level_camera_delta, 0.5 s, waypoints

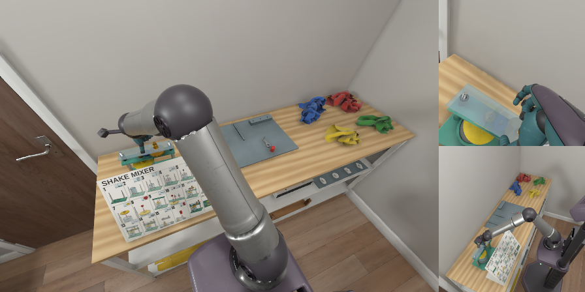R -339 602 524, -3 100 -6, -30 5 95, 40, tips 16 9 116, 15 85 117, 6 44 69, -10 41 61, -21 39 54. Base. Camera 833, 0 75 66, 100 0 0

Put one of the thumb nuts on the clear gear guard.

R500491500500500500499t500500500i500499500m500500505r500500504l501500504 B500500500
